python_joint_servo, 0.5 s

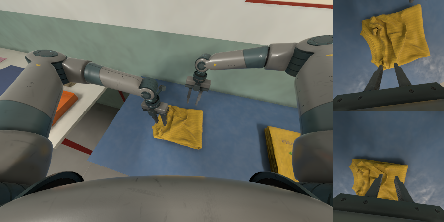R joints 93 33 -113 98 -82 70 -101, 581 -169 144, -13 4 -99, -29 -96 0, 45. L joints 85 26 -106 123 79 -68 75, 435 33 136, -7 -16 -99, -38 -91 17, 43. Torso joints 802. Base. Head 0 56. Camera 128 -1 715, 56 0 -83, 0 -100 0
right.servo_j([1.625, 0.575, -1.970, 1.708, -1.432, 1.224, -1.771])
right.gripper.move(0.045)
left.servo_j([1.489, 0.460, -1.855, 2.145, 1.373, -1.179, 1.313])
left.gripper.move(0.043)
torso.move(0.802)
base.move(0.000, 0.000, 0.000)
head.move(0.001, 0.978)

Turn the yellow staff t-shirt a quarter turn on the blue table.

right.servo_j([1.599, 0.382, -1.930, 1.564, -1.405, 1.250, -1.786])
base.move(-0.012, -0.034, -0.060)
head.move(0.003, 0.978)
